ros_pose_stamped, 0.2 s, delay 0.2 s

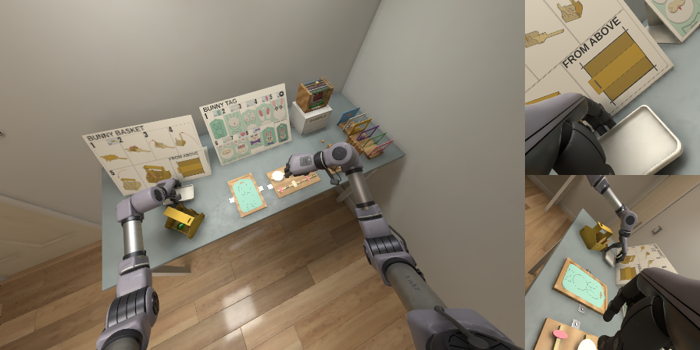R 534 -231 152, 28 12 -95, 17 97 17, 8, tips 15 30 124, 22 62 126, 5 44 74, -11 40 66, -27 38 60. L 644 277 25, -1 1 -100, -100 5 1, 71, tips 16 -3 124, 24 -89 125, 5 -89 126, -15 -89 121, -36 -84 109. Base. Camera 223 -18 785, 47 -13 -87, -27 -96 0
right_pose: {position: {x: 0.5342, y: -0.2311, z: 0.1525}, orientation: {x: 0.099, y: 0.983, z: 0.073, w: 0.137}}
right_gripper: {position: 0.0080}
right_thumb: {thumb_x: 0.0152, thumb_y: 0.0300, thumb_z: 0.1242}
right_index: {index_x: 0.0218, index_y: 0.0624, index_z: 0.1257}
right_middle: {middle_x: 0.0050, middle_y: 0.0437, middle_z: 0.0741}
right_ring: {ring_x: -0.0113, ring_y: 0.0400, ring_z: 0.0661}
right_little: {little_x: -0.0271, little_y: 0.0378, little_z: 0.0596}
left_pose: {position: {x: 0.6441, y: 0.2774, z: 0.0255}, orientation: {x: 0.689, y: -0.725, z: -0.005, w: 0.002}}
left_gripper: {position: 0.0709}
left_thumb: {thumb_x: 0.0160, thumb_y: -0.0030, thumb_z: 0.1245}
left_index: {index_x: 0.0243, index_y: -0.0887, index_z: 0.1255}
left_middle: {middle_x: 0.0050, middle_y: -0.0890, middle_z: 0.1255}
left_ring: {ring_x: -0.0146, ring_y: -0.0890, ring_z: 0.1214}
left_little: {little_x: -0.0359, little_y: -0.0842, little_z: 0.1092}
base: {forward: 0.0000, left: 0.0000, turn_left: 0.000}

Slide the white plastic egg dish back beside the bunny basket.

right_pose: {position: {x: 0.5343, y: -0.2310, z: 0.1525}, orientation: {x: 0.099, y: 0.983, z: 0.073, w: 0.137}}
right_gripper: {position: 0.0081}
right_thumb: {thumb_x: 0.0153, thumb_y: 0.0300, thumb_z: 0.1242}
right_index: {index_x: 0.0225, index_y: 0.0632, index_z: 0.1257}
right_middle: {middle_x: 0.0050, middle_y: 0.0436, middle_z: 0.0735}
right_ring: {ring_x: -0.0113, ring_y: 0.0401, ring_z: 0.0654}
right_little: {little_x: -0.0270, little_y: 0.0378, little_z: 0.0589}
left_pose: {position: {x: 0.6444, y: 0.2659, z: 0.0153}, orientation: {x: 0.688, y: -0.725, z: -0.005, w: 0.002}}
left_gripper: {position: 0.0564}
left_thumb: {thumb_x: 0.0167, thumb_y: -0.0138, thumb_z: 0.1246}
left_index: {index_x: 0.0244, index_y: -0.0835, index_z: 0.1260}
left_middle: {middle_x: 0.0050, middle_y: -0.0850, middle_z: 0.1245}
left_ring: {ring_x: -0.0147, ring_y: -0.0881, ring_z: 0.1214}
left_little: {little_x: -0.0355, little_y: -0.0845, little_z: 0.1092}
base: {forward: -0.0001, left: 0.0002, turn_left: 0.000}
